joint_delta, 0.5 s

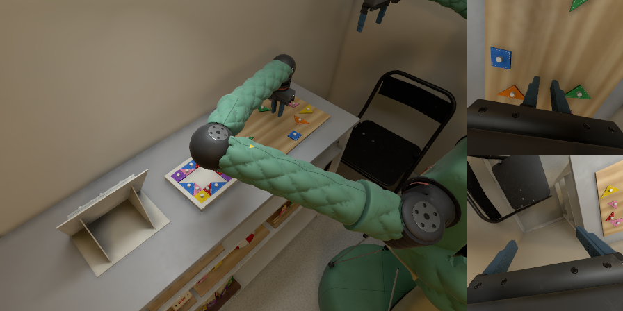R joints 120 55 -92 103 -68 108 -129, 698 -326 306, 0 0 -100, 0 100 0, 110. L joints 113 42 -107 113 105 -83 -10, 700 138 74, 0 1 -100, 97 23 0, 22. Torso joints 453. Camera 5 847 912, 54 -38 -75, -58 -81 -1

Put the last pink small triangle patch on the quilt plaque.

R499501500503499498501500 L474394523429508509444505 T503
